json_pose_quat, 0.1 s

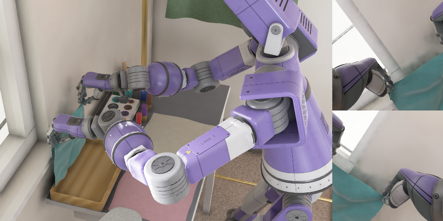R 627 9 229, 49 0 -87, 87 0 49, 0, tips 16 34 124, 21 49 125, 4 47 125, -13 47 121. L 627 212 230, 50 0 -87, -87 0 -50, 0, tips 18 -37 124, 22 -50 126, 4 -45 124, -13 -47 122. Base. Camera 63 1243 1281, 17 -76 -63, -97 -25 4
{"right": {"position": [0.627, 0.009, 0.229], "rotation": [0.181, 0.685, 0.683, 0.181], "gripper": 0.000, "thumb": [0.016, 0.034, 0.124], "index": [0.021, 0.049, 0.125], "middle": [0.004, 0.047, 0.125], "ring": [-0.013, 0.047, 0.121]}, "left": {"position": [0.627, 0.212, 0.230], "rotation": [0.182, -0.684, 0.682, -0.182], "gripper": 0.000, "thumb": [0.018, -0.037, 0.124], "index": [0.022, -0.050, 0.126], "middle": [0.004, -0.045, 0.124], "ring": [-0.013, -0.047, 0.122]}, "base": [0.000, 0.000, 0.000]}

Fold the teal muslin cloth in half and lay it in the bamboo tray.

{"right": {"position": [0.629, 0.010, 0.228], "rotation": [0.181, 0.684, 0.682, 0.182], "thumb": [0.017, 0.047, 0.120], "index": [0.020, 0.040, 0.121], "middle": [0.004, 0.042, 0.123]}, "left": {"position": [0.628, 0.212, 0.229], "rotation": [0.183, -0.684, 0.682, -0.183], "thumb": [0.017, -0.049, 0.119], "index": [0.020, -0.041, 0.122], "middle": [0.005, -0.042, 0.123]}}
